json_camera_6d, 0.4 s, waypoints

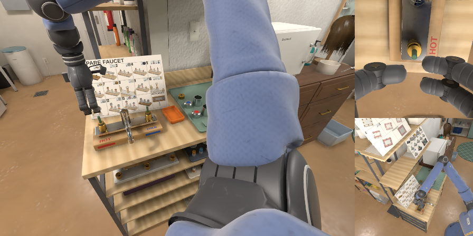R -329 -38 619, 0 79 61, 38 56 -73, 17, tips 0 -21 159, 15 19 160, -15 19 160. Base. Head -56 37. Camera 520, 0 -79 -61
{"arm": {"position": [-0.329, -0.038, 0.619], "rotation": [0.925, -0.236, 0.299, 0.381, 0.565, -0.732], "gripper": 0.017, "thumb": [0.000, -0.021, 0.159], "index": [0.015, 0.019, 0.160], "middle": [-0.015, 0.019, 0.160]}, "base": [0.000, 0.000, 0.000], "head": [-0.979, 0.650]}

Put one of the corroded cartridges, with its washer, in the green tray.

{"arm": {"position": [-0.332, 0.011, 0.653], "rotation": [0.921, -0.235, 0.311, 0.390, 0.562, -0.729], "gripper": 0.017, "thumb": [0.000, -0.020, 0.159], "index": [0.015, 0.018, 0.160], "middle": [-0.015, 0.019, 0.160]}, "base": [0.000, 0.000, 0.000], "head": [-0.978, 0.650]}
